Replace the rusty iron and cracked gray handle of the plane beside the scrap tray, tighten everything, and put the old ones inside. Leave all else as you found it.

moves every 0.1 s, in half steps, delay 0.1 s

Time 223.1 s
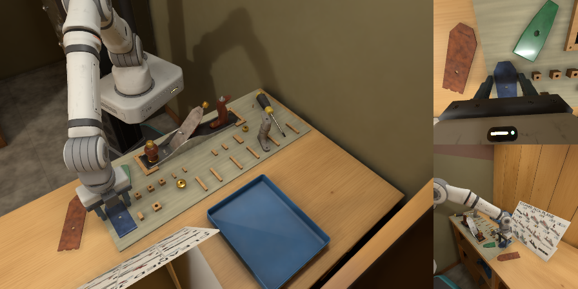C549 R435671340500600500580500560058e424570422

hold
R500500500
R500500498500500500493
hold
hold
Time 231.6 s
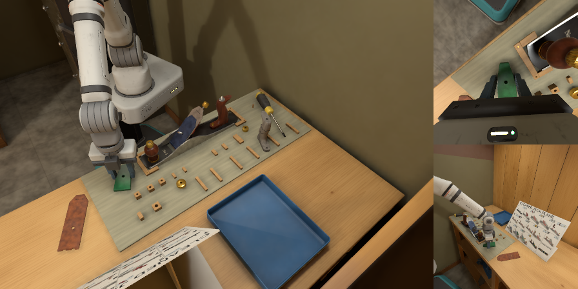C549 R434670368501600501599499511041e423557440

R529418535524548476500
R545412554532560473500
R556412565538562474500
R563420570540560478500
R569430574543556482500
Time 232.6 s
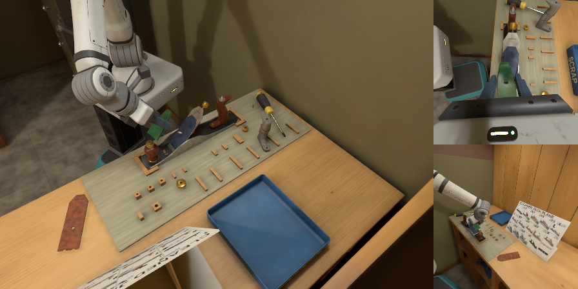C549 R465643395549578538567495426040e421551453

R539556510519512492500
R521534508508504495500
hold
R502502500
hold
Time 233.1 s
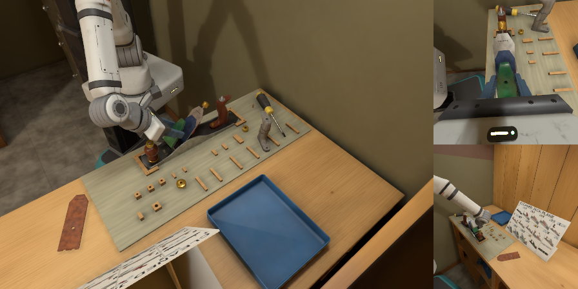C549 R472653397556571543561500421040e424555444

hold
hold
R502502504502500500500
R505504506
R507506505
R507506505
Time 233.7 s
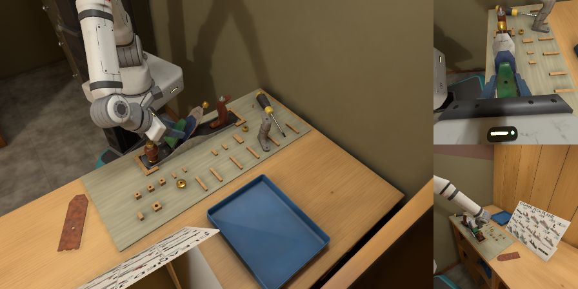C549 R472654398556570544561501421040e425555443

hold
hold
hold
R504506504
R511512507
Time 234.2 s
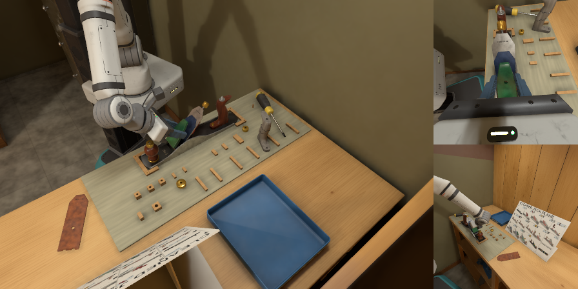C549 R473655399556570544561501421040e425555443

R513514509
R509510507
hold
hold
hold
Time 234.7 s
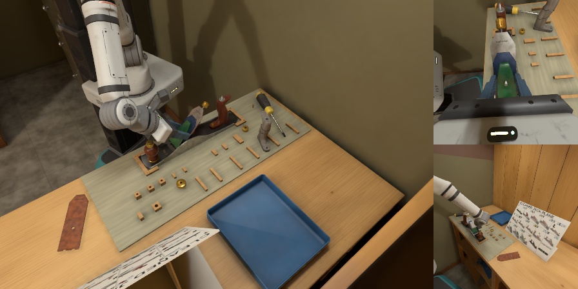C549 R475658400556570544561501421040e426556442

R500500500500500500512
hold
hold
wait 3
R494492497498498500500
R483476486494496499500
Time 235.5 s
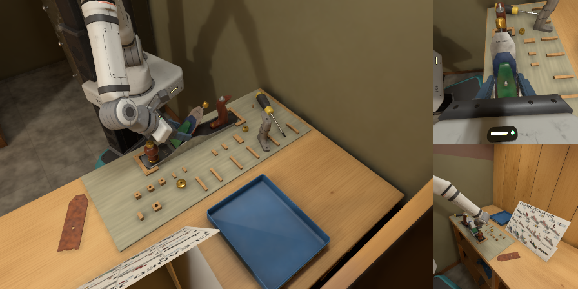C549 R475658400556570544561501421052e426556442

R475464470476478500500
R475464450450452501500
R488478435432430502500
R500494420430420505500
R510510413434414508500
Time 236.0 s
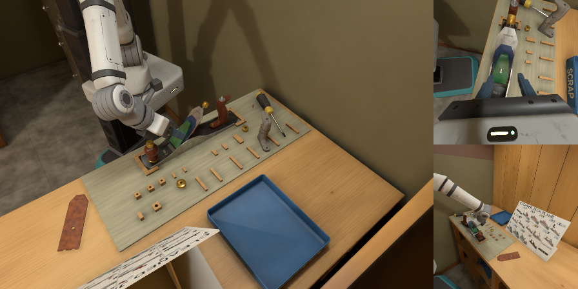C549 R471651391544582535581480445052e426554446

R516524410441410514500
R518534414447406517500
R520542416454404520500
R517544426462410522500
R513542441470422523500
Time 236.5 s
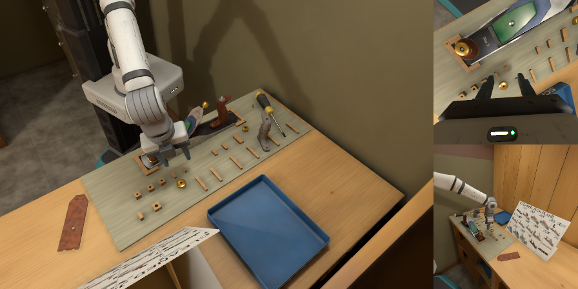C549 R474657369514598513593482532052e435560439

R506532461480446518500
hold
R500504496496494502500
hold
hold
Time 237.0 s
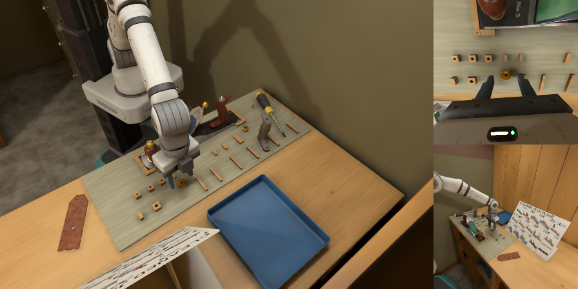C549 R476663360500600500574500567052e441564435

R500514502500500500484
R500524502
R500526500
R500520500
hold
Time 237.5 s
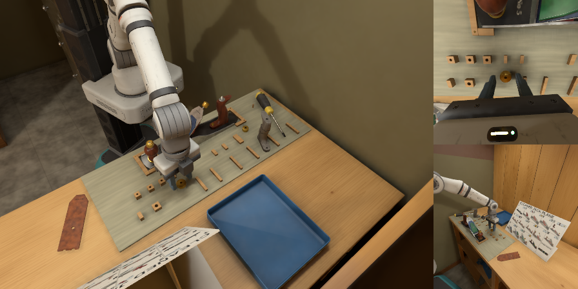C549 R476667360499600500574500567039e441565433

hold
hold
R500500500500500500494
hold
hold
R498500500500500500494
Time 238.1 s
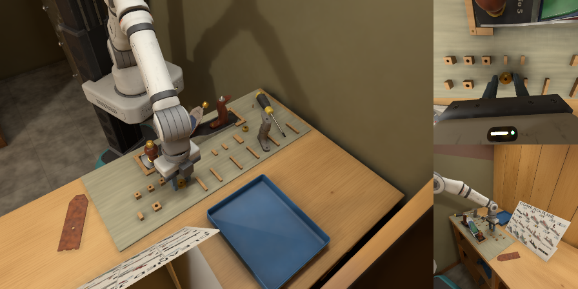C549 R476668360500600500574500567030e442565433

R498500500500500500494
R500498500500500500494
hold
R500500500500500500494
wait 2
R500496500
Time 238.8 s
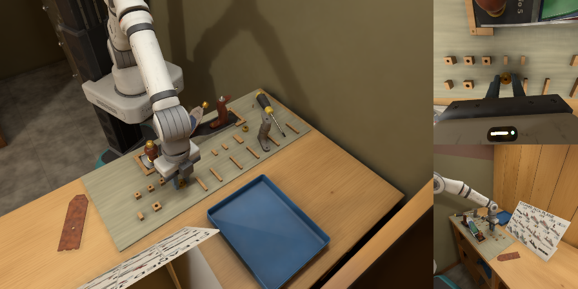C549 R476668360500600500574500567024e442565433

R500478500504490496500
R498456504505476491500
R492444517510446479500
R483442536513418469500
R477448552510402459500
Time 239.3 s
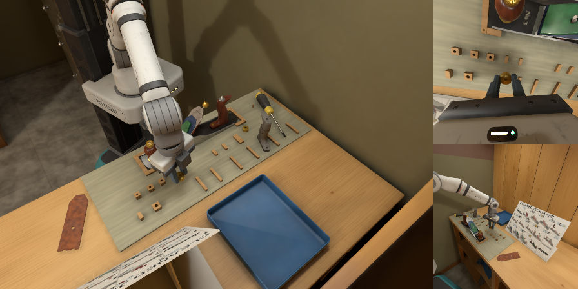C549 R475660362509599506553490584024e439563435

R474452563506398453500
R474460571499400450500
R475468575495404446500
R477478580489406443500
R481486580484410439500
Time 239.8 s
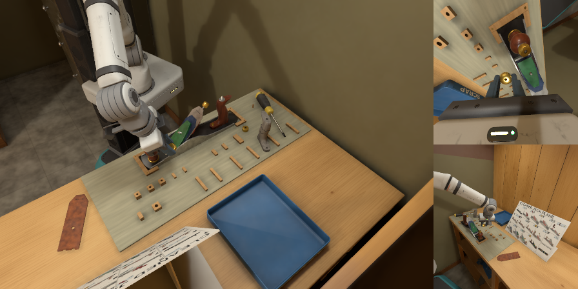C549 R469650379536589527464487592024e428556442

R491500573480414436500
R502512562478422436500
R510520545481446450500
R515522529487470469500
R511514513495486486500
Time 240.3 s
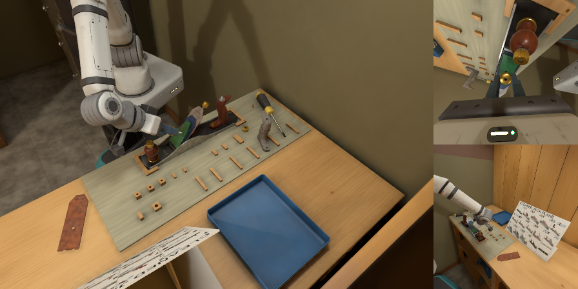C549 R469651395556572542421530553024e423555444

R504506504
R500500500
hold
hold
R504504504
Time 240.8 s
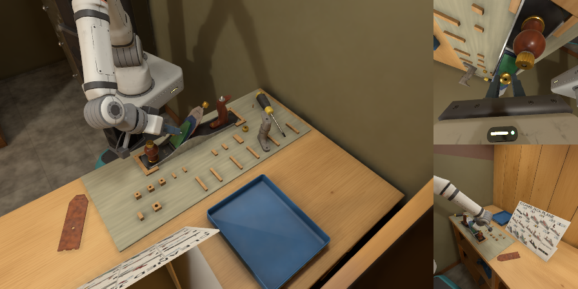C549 R470653396556570543420534549024e423555443

R507508507
R509512509
R509510505
R504506504
hold
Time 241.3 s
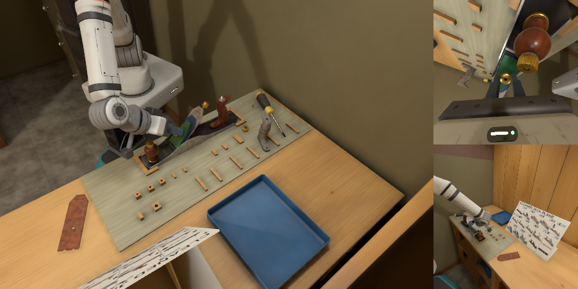C549 R471655397556570543420534549025e424556442

hold
R500500502515516511500
R500500502528536521500
R500500502535544529500
R500500502539548530500
R500500502552562537500
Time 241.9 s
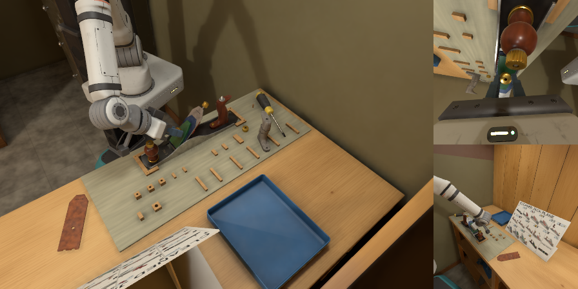C549 R471655397556571543429516568024e424556442

R500500500563578548500
R500500500569588554500
R500500500571590554500
R500500500571590554500
R500500500571590554500
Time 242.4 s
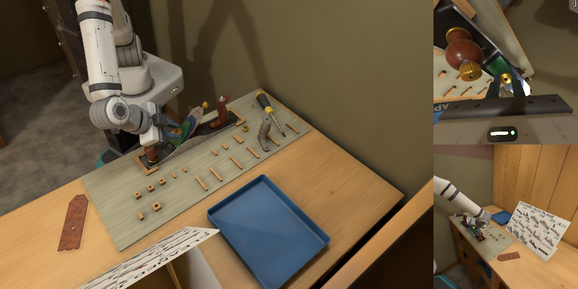C549 R471655397556571543492453588024e424556442

R500500500571590554500
R500500500571590554500
R500500500571590554500
R500500500571590554500
R500500500573590553500
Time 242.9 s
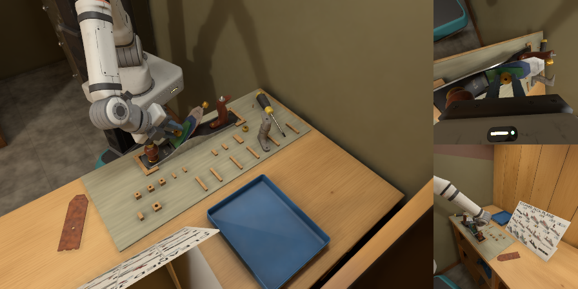C549 R472655397556570543570432520024e424556442

R500500500573590553500
R500500500572590556500
R500500500572590556500
R500500500571590554500
R500500500571590554500
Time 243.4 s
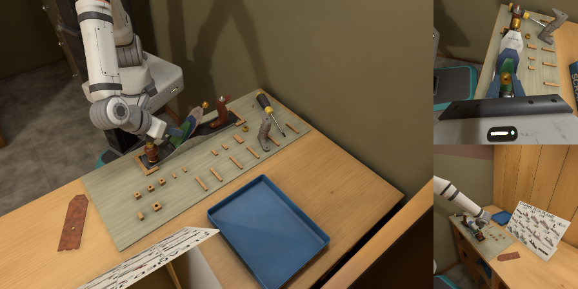C549 R472655397556571543569488429024e424556442

R500500500571590554500
R500500500571590554500
R500500500571590554500
R500500500572590556500
R500500500572590556500
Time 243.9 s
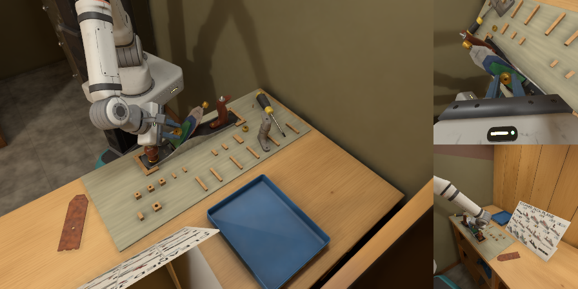C549 R472655397557570543490558419024e424556442

R500500500571590554500
R500500500571590554500
R500500500565584552500
R500500500543554534500
hold
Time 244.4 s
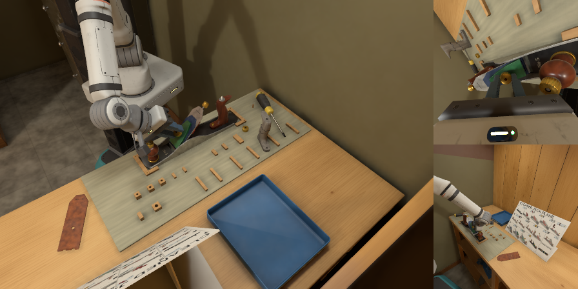C549 R472655397556571543422563498024e424556442

hold
hold
R500500502500500500510
R500500502500500500509
hold
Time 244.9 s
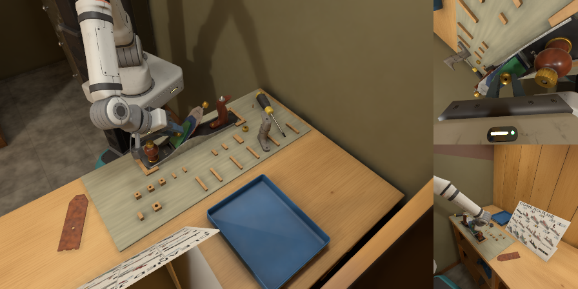C549 R472655397556571543419558511029e424556442

R500500500
R498500500485482489500
R498500500459448468500
R500498500437422452500
R500500498431412446500
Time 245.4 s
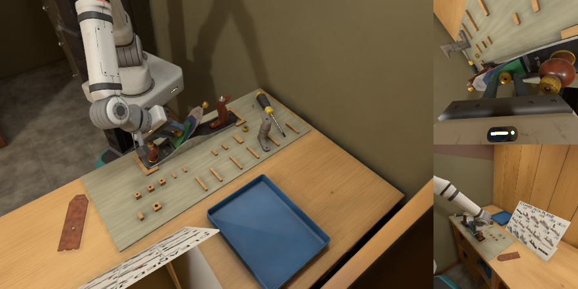C549 R471655397556570543429568481033e424555443

R500500500429410446500
R500500500429410446500
R500498500427410447500
R500498500429410446500
R500500500429410446500
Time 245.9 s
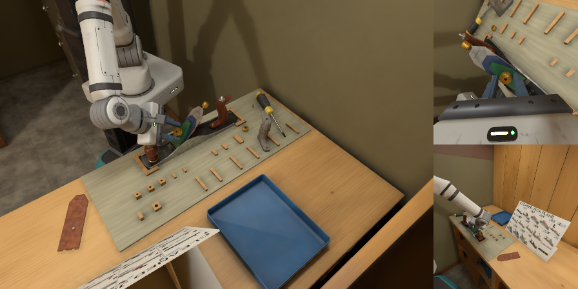C549 R471655397556571543507547412033e424555443

R500500500429410446500
R500500500428410444500
R500500500429408446500
R500500500429410446500
R500500500429410446500
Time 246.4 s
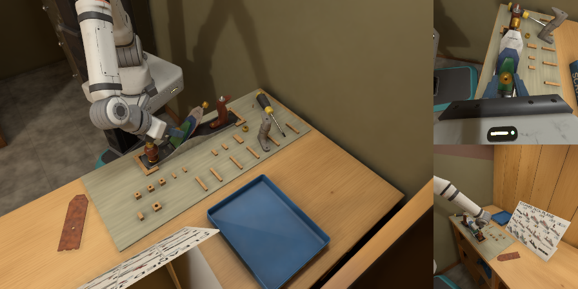C549 R472655397556571543577474443033e424556442

R498500500429410446500
R500500500429410446500
R500498500429410446500
R500498500429408446500
R500500500429408446500
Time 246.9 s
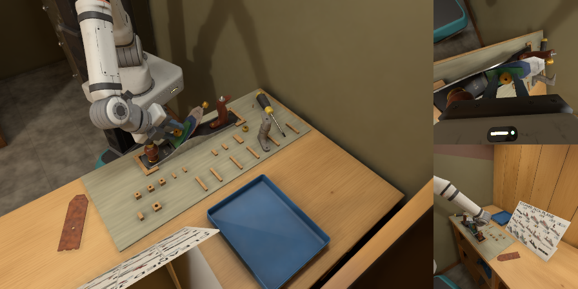C549 R471655397556571543560430537033e424555443

R500500500429410446500
R500500500428410444500
R500500500428410444500
R500500500429410446500
R500500500429410446500
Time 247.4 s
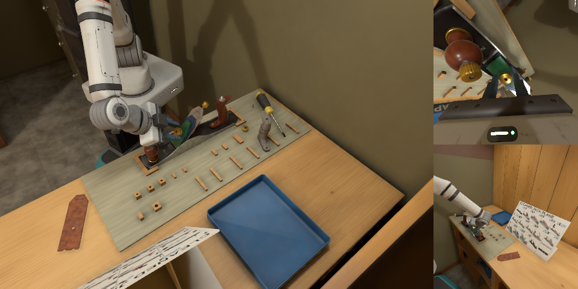C549 R472655397556570543475465590033e424556442

R500500500444430457500
R500500500470464477500
hold
hold
hold
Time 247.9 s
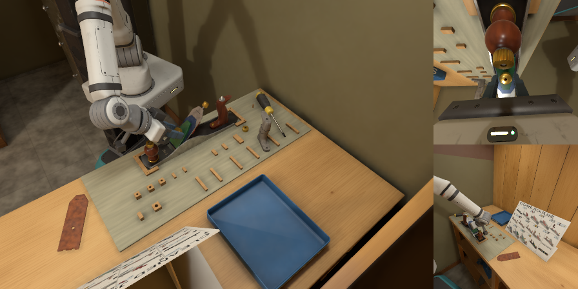C549 R472655397557571543437504577033e424556442

R500500500500500502487
hold
hold
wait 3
R500500500515518511500
R500500500541552530500
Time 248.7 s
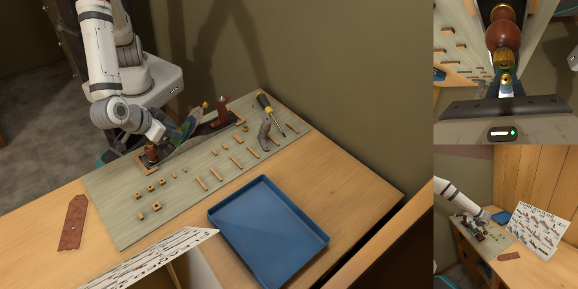C549 R472655397556571543436504577025e424555443

R500500500563580546500
R500500500571590554500
R500500500571590554500
R500500500571590554500
R500500500571590554500
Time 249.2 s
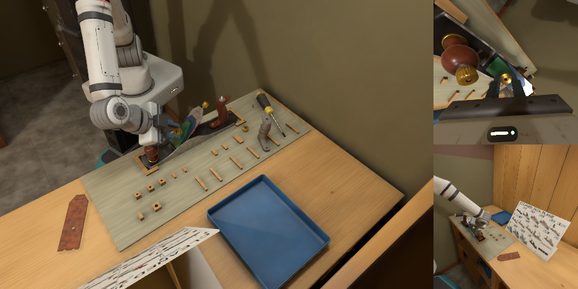C549 R472655397556571543501448585025e424556443

R500500500571590554500
R500500500571590554500
R500500500571590554500
R500500500572590556500
R500500500572590556500
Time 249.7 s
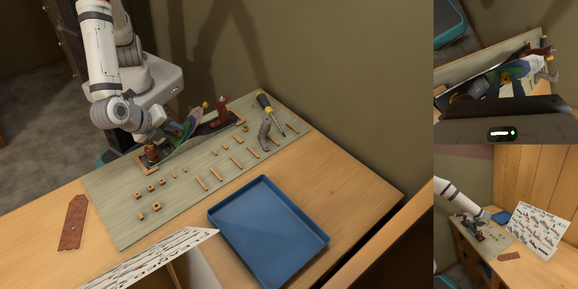C549 R472655397556571543575434510025e424556442

R500500500569592554500
R498500500569590554500
R498500500569590554500
R498500500571590554500
R498500500572592556500
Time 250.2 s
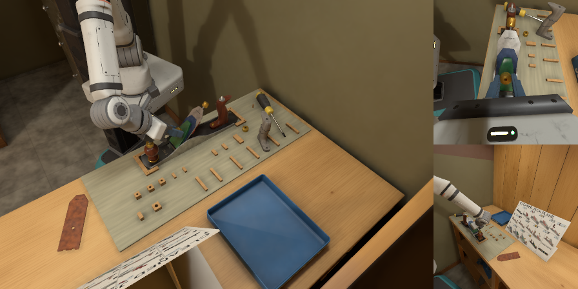C549 R472655397556571543565495424025e424555443

R498500500572592556500
R498500500569590554500
R498500500569590554500
R498500500569592554500
R498500500572592556500
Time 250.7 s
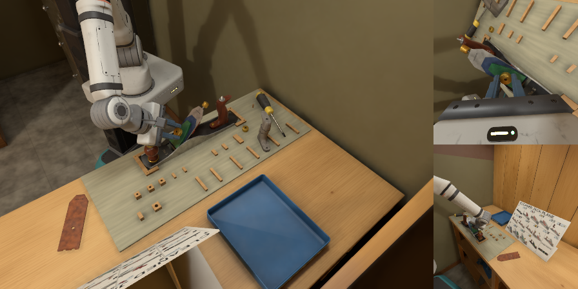C549 R472655397556571543482561423025e424556443

R498500502572590556500
R498500502571590554500
R498500502556572543500
R498500502528538523500
R498500502509510507500
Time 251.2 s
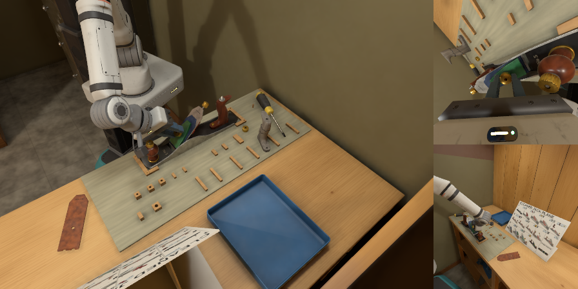C549 R472655397556571542420560504025e424555443

hold
hold
R498500502500498500510
R498500502500498500509
hold
hold
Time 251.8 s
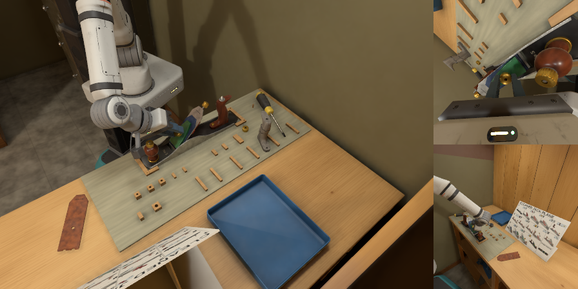C549 R472655397556571542419557510029e424555443

hold
hold
R500498500485480489500
R500498500459446468500
R500500500437420454500
R500500500431412446500
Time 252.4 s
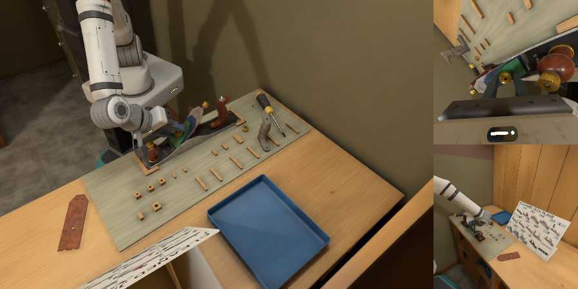C549 R472655397555571543425565490034e424555443

R500500500429410446500
R500500500429410446500
R500500500429408446500
R500500500431408446500
R500500500431408446500
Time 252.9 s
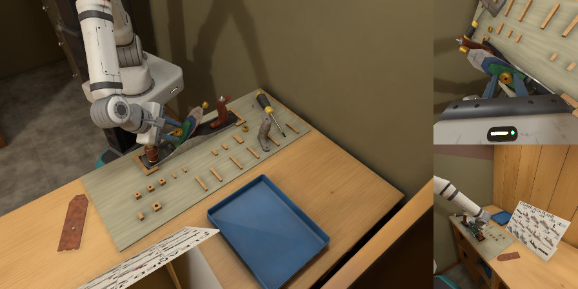C549 R472655397556571542498552415034e424555443

R500500500429410446500
R500498500429410446500
R500498500429410446500
R500500500431408446500
R500500500429408446500
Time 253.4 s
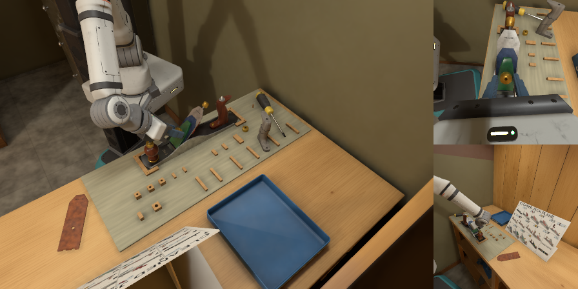C549 R472655397556571542574481435034e424555443

R500500500429408446500
R500500500429410446500
R500500500431410446500
R500500500431410446500
R500500500429408446500
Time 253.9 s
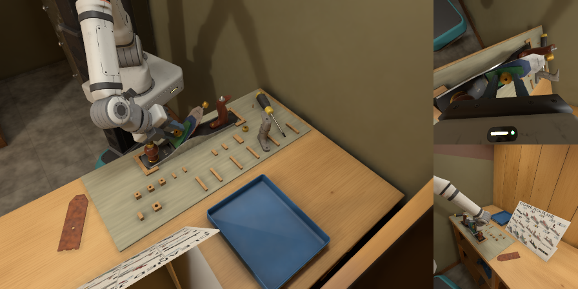C549 R472655397556571543566431529034e424555443

R500500500429408446500
R500500500429410446500
R500498500429410446500
R500498500429410446500
R500500500429410446500
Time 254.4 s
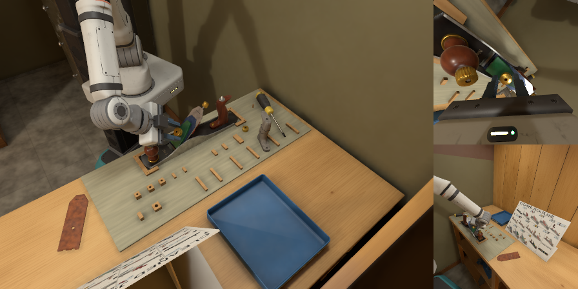C549 R472655397556571543484459590034e424555443

R500500500444428459500
R498500500470462479500
hold
R500500500
hold
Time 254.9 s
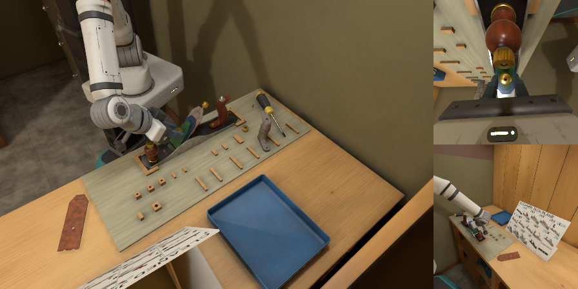C549 R471655397555571543436504577034e424555443

R500500500500500500487
hold
hold
hold
hold
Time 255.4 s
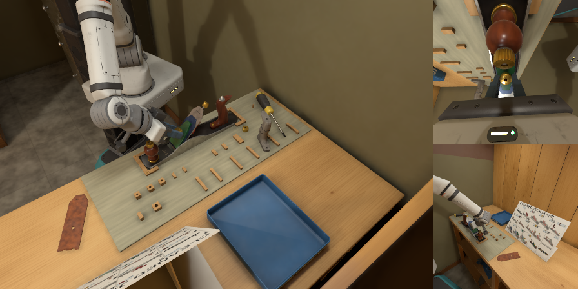C549 R472655397556571543436504577025e424555443

hold
R500498502515520511500
R500498502541554532500
R500500502563580546500
R500500502569590552500
R500500500571590554500
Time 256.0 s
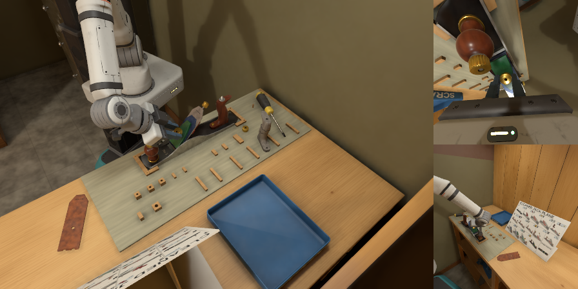C549 R472655397556571542474467591025e424555443

R500500500571590554500
R500500500571590554500
R500500500569592554500
R500500500569592554500
R500500500569592554500
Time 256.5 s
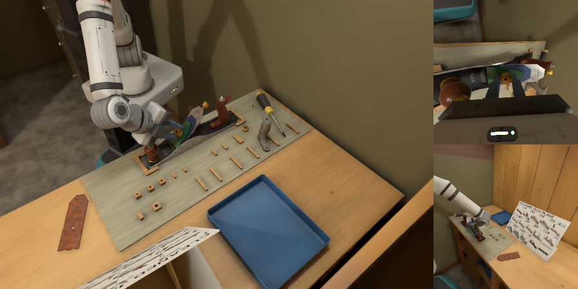C549 R472655397555571543559430540025e425555443

R500500500571592554500
R500500500571592554500
R500500500569592554500
R500500500569590554500
R500502500569592554500
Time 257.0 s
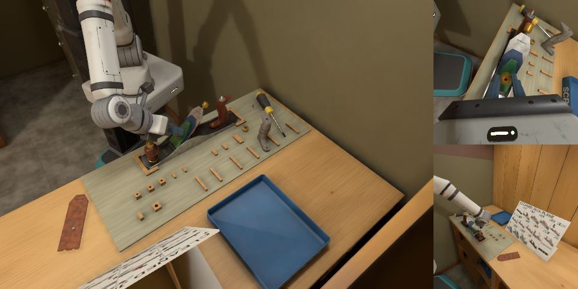C549 R472655397555572542578473444025e425555443

R498502500569592554500
R498502500569592554500
R498500500569592554500
R498500500569592554500
R498500500569592554500
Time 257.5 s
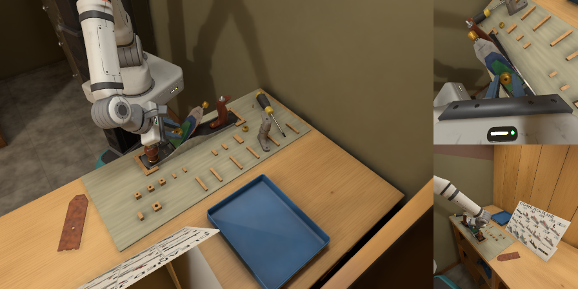C549 R472655397555572543509546412025e425555443

R498500500569592554500
R498500502569592554500
R498500502569592554500
R498500502569592554500
R498500502556572543500
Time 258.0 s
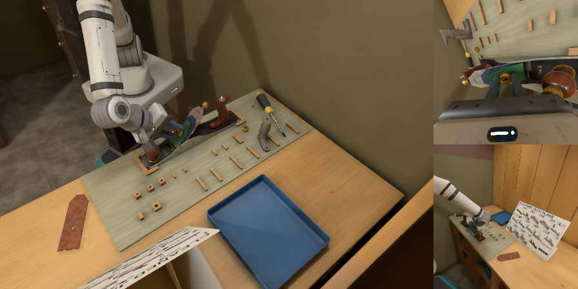C549 R472655397556572542429567478025e425555443

R498500502530538523500
hold
hold
hold
R498500502500498500510
R498500502500498500509
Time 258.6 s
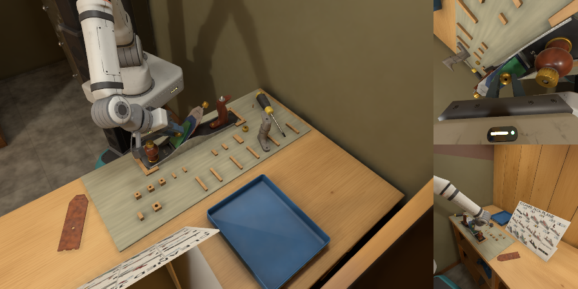C549 R472655397555572542418557510025e425555443

hold
hold
R500500500485480489500
R500500500459446470500
R500498500437420454500
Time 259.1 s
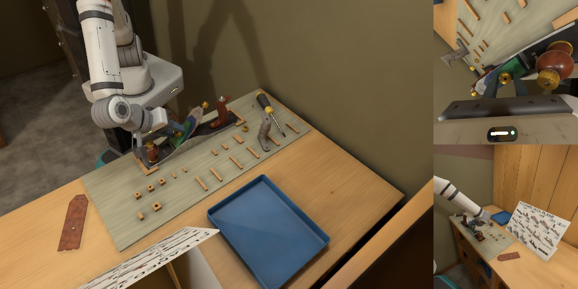C549 R472655398555572543421561498034e425555443

R500498500431410446500
R500500500431408446500
R500502500431408446500
R500500500429408446500
R500498500429408446500
